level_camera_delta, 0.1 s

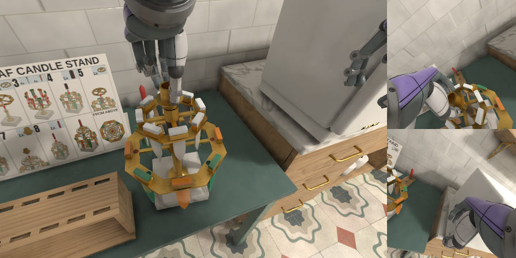R 269 143 231, 0 100 0, -10 0 99, 41, tips 15 19 124, 23 75 125, 7 75 126, -10 40 66. L -42 158 252, 0 100 -1, 44 0 -90, 40, tips 15 -19 124, 24 -74 125, 6 -75 126, -10 -40 66. Base. Camera 1217, 0 71 70, 100 0 0

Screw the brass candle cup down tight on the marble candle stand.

R500500500t500499500i500500500m500500500r500500500 L500500500501501500493t500495500i500505500m500506500r500500500 B500500500
